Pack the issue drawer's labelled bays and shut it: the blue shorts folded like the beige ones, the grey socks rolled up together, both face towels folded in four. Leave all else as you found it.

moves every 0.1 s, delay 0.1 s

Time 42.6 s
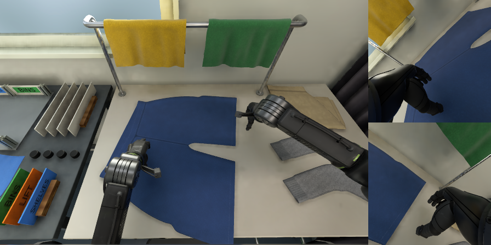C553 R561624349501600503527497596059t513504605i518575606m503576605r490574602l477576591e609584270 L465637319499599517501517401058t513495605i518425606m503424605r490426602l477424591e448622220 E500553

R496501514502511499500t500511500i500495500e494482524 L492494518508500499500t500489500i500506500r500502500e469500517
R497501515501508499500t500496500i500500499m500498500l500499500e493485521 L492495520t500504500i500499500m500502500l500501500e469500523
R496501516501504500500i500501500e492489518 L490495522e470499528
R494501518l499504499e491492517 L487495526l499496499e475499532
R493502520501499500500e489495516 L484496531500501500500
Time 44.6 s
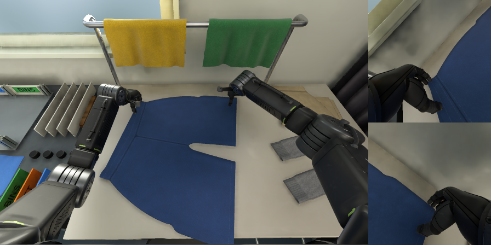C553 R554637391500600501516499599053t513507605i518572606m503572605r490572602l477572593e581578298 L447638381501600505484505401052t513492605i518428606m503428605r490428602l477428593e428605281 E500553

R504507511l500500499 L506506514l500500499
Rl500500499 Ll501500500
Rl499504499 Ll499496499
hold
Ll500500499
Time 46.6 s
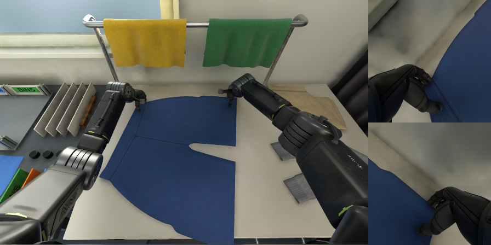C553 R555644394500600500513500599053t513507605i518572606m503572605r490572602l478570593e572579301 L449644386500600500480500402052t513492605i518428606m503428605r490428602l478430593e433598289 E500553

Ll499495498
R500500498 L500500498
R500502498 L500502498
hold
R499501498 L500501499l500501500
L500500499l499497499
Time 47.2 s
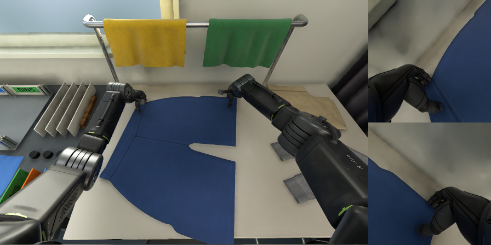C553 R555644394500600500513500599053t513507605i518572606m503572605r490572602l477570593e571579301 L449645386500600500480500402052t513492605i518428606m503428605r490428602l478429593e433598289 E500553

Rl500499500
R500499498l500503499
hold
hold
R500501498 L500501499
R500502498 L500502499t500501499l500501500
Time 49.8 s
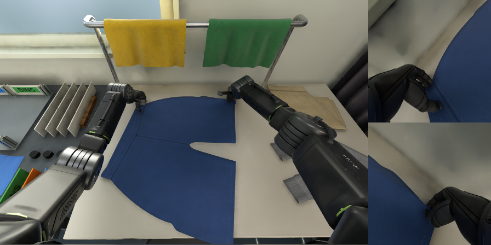C553 R555646395500600500513500599000t515540599i517551603m503551603r490552602l477554592e570580301 L449645386500600500480500402040t513490605i518437606m503438605r490439602l478430593e433598290 E500553

Rt501514493i500486495m500493498r500496500l500496500 L499503497t500495500i500506500m500505500r500505500
R500501496i500485495r500497500 L499503496t500494500i500507500m500505500r500505500
R500501496t501515492m501493498r500497500l500497500 L499503496i500507500m500505500r500505500
R499501496i499484495 L498503496t500494499i500507499m500505500r500505500
R499501495t501517491i498484494m501493497r500498500l500498500 L498503496t500493499i500508499m500505500r500505500
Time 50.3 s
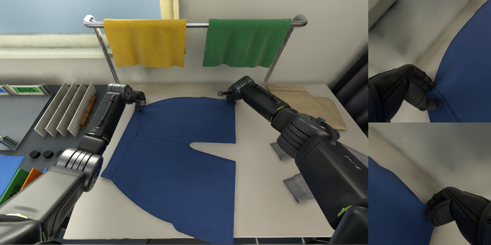C553 R555646394500600500513500599000t515540600i519551605m504548604r490547603l476548592e571580301 L449645386500600500480500402028t513486605i518446606m503446605r490447602l477428593e433599289 E500553

R499501495i498483494m500493497r500498500 L498503495i500507499m500505500r500505500
R499501494m500493497l501498500 L499502495t500495500i500506500m500505500r500505500
R500501494t502518490i501482493r500498500 L499502494t500495500i500505500m500504500r500505500
R500501494m500493497 L499502494t499495500i500506500m500504500r500506500
R499501494 L499502494t500495500i500507499m500504500r500506500
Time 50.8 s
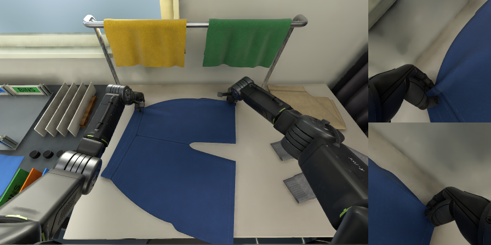C553 R555646392500600500513500599000t516540600i519550605m504547604r490545603l477546592e574581300 L449645384500600500480500402014t513480604i518454606m504453605r490454603l477428592e432600288 E500553

R498501494t501519490m500492497r500499499l500499500 L498502494t500495500i500507498m500504500r500506500
R499501494 L498502494t500495500i500506498m500505500r500505499
Rt500519489r500499500 Lt500495500m500505500
Rt500519489i494482493m501492496r500498500l500499500 L499502496t500494500m500505500
Lt500491498m500502499r500501500
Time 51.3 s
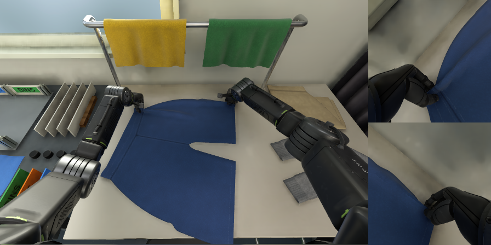C553 R554646391500600500513500599000t516541601i522550605m503547605r489544602l477545592e576581299 L449645382500600500480500402005t513476605i519458605m503458606r490461602l477427592e431602286 E500553

Ri496481492 Lt502478492i498511495m501506496
Rt503519489 Lt503467485i497518491m501510494l500499500
Rm501493497 Lt504466483i496519490
Rt501520489
Rm500493497 Lt504467484
Rl500499500
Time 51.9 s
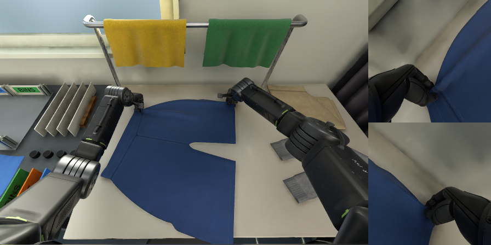C553 R554645391500600500513500599000t517541601i520550606m504545604r490542602l477544592e576582299 L449645382500600500480500402002t513473605i519459605m504459606r489462602l476426592e431602286 E500553

Rt500520488 Lm501511494
R499498497501500500500i496480492r500499500 L499500498
R498491496502500500500m501493497 L498496496502500500500
R498484494503500499500 L498492494503500499500
R498479492504500499500t501520488r500499500l500499500 L498489492504500499500
R499477491504500499500t501521488i491484493 L498488492504500499500t504467484i496520490
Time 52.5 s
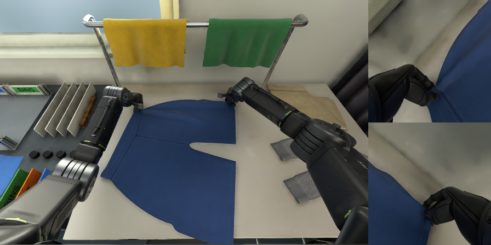C553 R554643389501600502513498599000t516541601i525546605m504544604r490541602l477543592e579581297 L448644381500600502480502402001t513473605i519459605m502460605r490462602l476426592e430603284 E500553

R499478490504500500500m500493497 L498488492505500499500
R499479490505500500500r500499500l500499500 L498489493505500499500t504466483m503511495
R498480489505500500500m500492496 L498490493505500499500
R498480488505500499500t501521487e516495493 L499491493505500499500
R498480487505500499500i491484492l500499500e516494493 L499492493505500499500
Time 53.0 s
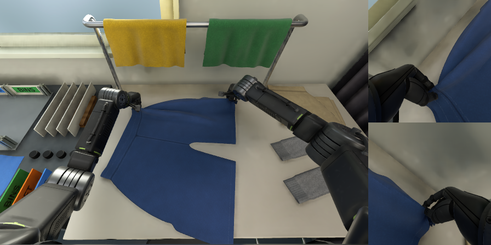C553 R553634386501600509513491599000t515542601i525546606m502543605r490540602l477542592e587581294 L448639378502600509480509402001t513473605i519459605m502460606r490462602l476426592e427606279 E500553

R498484490504500499500m502492496 L499494494505500499500t504465483
R498490493503500500500i492483492
Ri495481491
hold
hold
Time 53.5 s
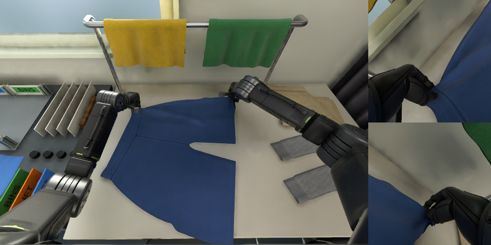C553 R553629383502599514513486598000t514543601i521547606m503544605r490539602l477541592e592579292 L448638377503599514480514403001t513473605i519459605m502460606r490462602l476426592e426608276 E500553

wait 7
R500499499
Re496506499
Re491518495
Re485529491
R500499499e480535489
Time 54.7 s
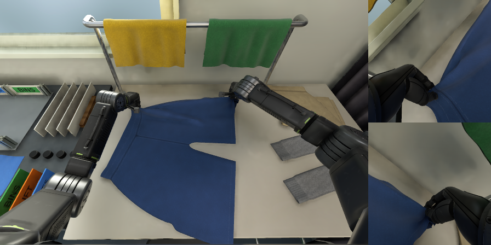C553 R553629383502599514513486598000t513543601i520547606m503544605r490539602l477541592e591581291 L448638377503599514480514403001t513473605i519459605m502460606r490462602l476426592e426608276 E500553

R500500499500500500500e476536488
Re471535488
Re467533489
Re463531489
Re460528490
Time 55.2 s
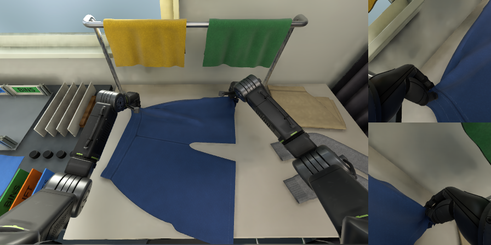C553 R552629383501599514513486598000t513543601i520548606m503544605r490539602l477541592e581595286 L448638377503599514480514403001t513473605i519459605m502460606r490462602l476426592e426608276 E500553

Re456524492
R500497496501500499500e461520492 L499498498
R499486488503500499500e479516488 L499496496503500499500
R497474480506500499500 L499493494505500499500
R496467474508500498500 L499492493507500499500
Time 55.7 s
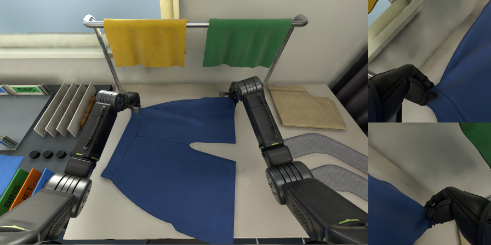C553 R553628382502599514513485598000t513543601i520548606m503544605r490539602l477541592e567605281 L448637377503599514480515403001t513473605i519459605m502460606r490462602l476426592e426608275 E500553

R495466471509500498500 L499491492508500499500
R493468469509500499500 L498492492508500498500
R493470468509500499500e500513478 L498493492508500498500
R493472467510500499500e498514477 L498493493508500498500
R492473465510501498500e498513476 L499493492509500498500
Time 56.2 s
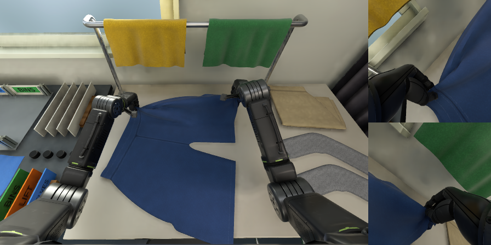C553 R551615371504596527513473595000t513543601i520548606m503544605r490539602l477541592e568611273 L447634375505597525481525405001t513473605i519458605m502460606r490462602l476426592e424611270 E500553

R492475463511501499500 L499493492510500498500
R491477461511502499500 L499494492510500498500
R491479460511502499500 L498494492510500498500
R491482463510502499500 L498495493510500498500
R493488474507501499500 L499496495
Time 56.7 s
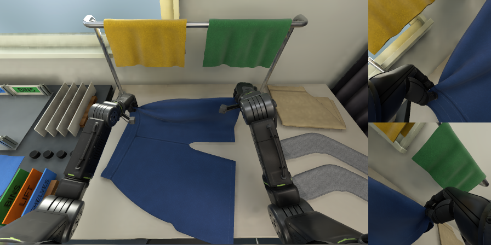C553 R548605357506591541514459590000t513543601i520548606m503544605r490539602l477541592e567617261 L447632372508592537482538409001t513472605i519458605m502460607r490462602l476426592e422614263 E500553

hold
hold
hold
L500500499
hold
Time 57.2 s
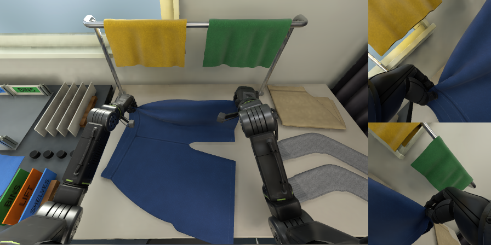C553 R546602351508588546515453587000t513543601i520548606m503544605r490539602l477541592e567619256 L446631372509590543482544412001t513472605i519458605m502460607r490462602l476426592e422615261 E500553

hold
hold
hold
B495501500
B484503500
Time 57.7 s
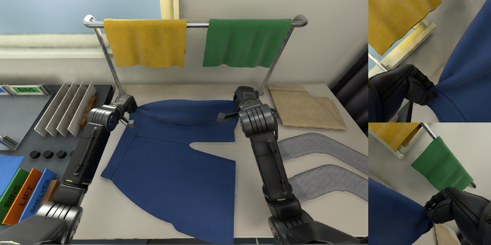C553 R546602351508588546514453587000t513543601i520548606m503544605r490539602l477541592e567619256 L446631371509590543482544412001t513472605i519458605m502460607r490462602l476426592e422615261 E500553

B470506500
B458509500
R499496494 B449511500
B443512500
B442512500
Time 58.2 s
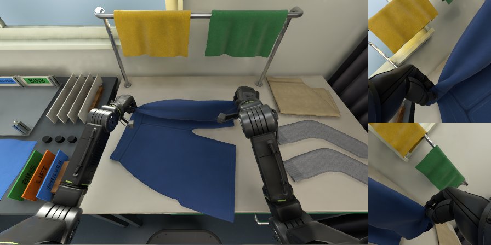C553 R546602350508588546514453587000t513543601i520548606m503544605r490539602l477541592e568619259 L446631371509590543482544412001t513472605i519458605m502460607r490462602l476426592e423615263 E500553

B444511499
B450510499
B460508500
B473505500
B486503500
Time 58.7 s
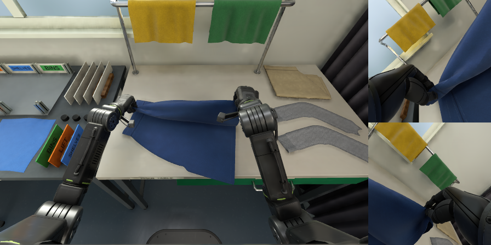C553 R546602352508588547514453587000t513543601i520548606m503544605r490539602l477541592e568619260 L446631372509590543482544412001t513472605i519458605m502460607r490462602l476426592e423615264 E500553

hold
hold
hold
hold
hold
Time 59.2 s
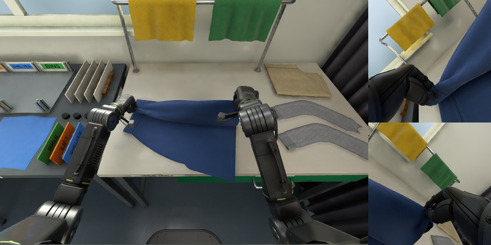C553 R546602351508588546514453587000t513543601i520548606m503544605r490539602l477541592e567619256 L446631371509590543482543412001t513472605i519458605m502460607r490462602l476426592e422614260 E500553

hold
hold
hold
hold
hold
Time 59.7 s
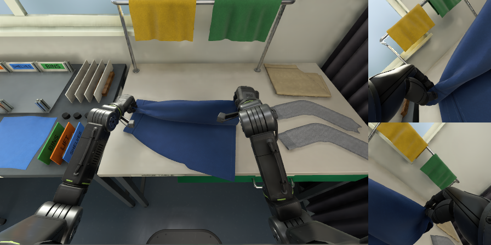C553 R546602351508588546514453587000t513543601i520548606m503544605r490539602l477541592e567619256 L446631371509590543482544412001t513472605i519458605m502460607r490462602l476426592e422615261 E500553

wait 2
R498506487504500499500 L499501497503500499500
R495512475508499499500 L499502495507500499500
R493517466510498499500 L498503493509500498500
R492519463511498499500 L498502492510500498500
R492521464511498498500 L498503493510500498500
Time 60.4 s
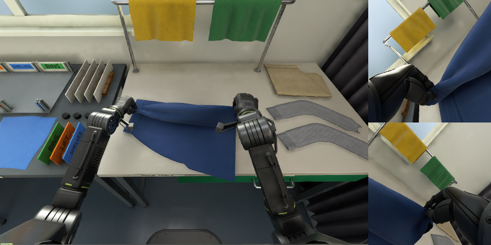C553 R545605345508585552513447584000t513543601i520548606m503544605r490539602l477541592e568621246 L446631371510587548483549414001t513472605i519458606m502460607r490462602l476426592e422615258 E500553

R493522465512499498500 L498504494510499498500
R493523467512499498500 L498505494510499498500
R494524467512499499500 L498505493510500498500
R494525468511498499500e493490445 L498505493510500499500
R494526469511498499500e498488451 L498506493510500499500
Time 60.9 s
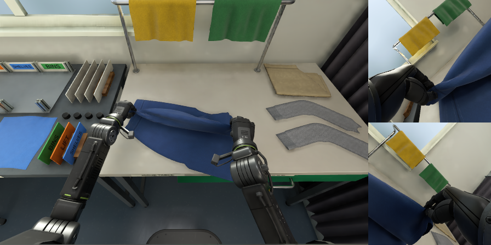C553 R542614332509575566510434574000t513543601i520548606m503544605r490539602l477541592e566621221 L445633369512579559485561422000t514472605i519458606m502460607r490462602l476426592e422617252 E500553

R494528470511498498500e502486459 L498506493510500498500
R494530471511498498500e504486465 L498506493510500498500
R494530471511498499500e503487470 L498506493510500498500
R494531472511498499500e508488478 L499507493510500498500
R494532473511498499500e518491489 L499507493510500498500
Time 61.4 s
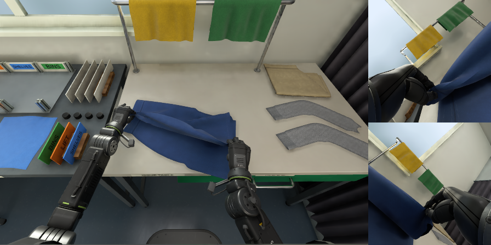C553 R539625320509563577507423563000t514543601i520548606m503544605r490539602l477541592e566616204 L444635367514570570486571431000t514472605i519458606m502460607r490462602l476426592e421618248 E500553

R495531475511498499500e524493499 L499507494509500498500
R497521482 L500504496
R499511490505499500500
R500503496502499500500
hold
